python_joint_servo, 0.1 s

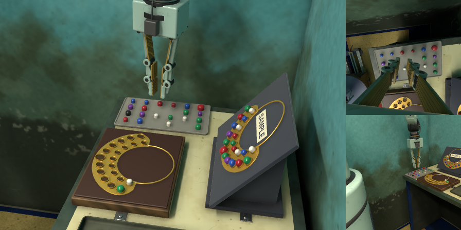R joints -34 61 85 -1 35 -40, 764 496 78, -1 -2 -100, 97 -26 0, 22. Torso joints 229. Camera 933 -467 639, -11 83 -55, 99 15 3
arm.servo_j([-0.597, 1.067, 1.481, -0.015, 0.608, -0.700])
arm.gripper.move(0.022)
torso.move(0.229)

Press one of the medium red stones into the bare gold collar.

arm.servo_j([-0.620, 1.107, 1.436, 0.003, 0.597, -0.692])
